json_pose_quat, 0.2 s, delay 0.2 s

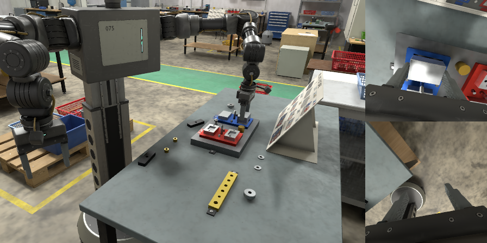R 459 -430 1002, 1 0 -100, -5 -100 0, 80. L 463 414 925, 0 0 -100, 37 -93 0, 69. Base. Camera 1114 -541 1422, -68 59 -44, 65 76 3
{"right": {"position": [0.459, -0.430, 1.002], "rotation": [0.001, 1.000, -0.025, 0.003], "gripper": 0.080}, "left": {"position": [0.463, 0.414, 0.925], "rotation": [0.000, -0.982, -0.189, 0.000], "gripper": 0.069}, "base": [0.000, 0.000, 0.000]}

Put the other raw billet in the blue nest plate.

{"left": {"position": [0.464, 0.415, 0.915], "gripper": 0.059}}
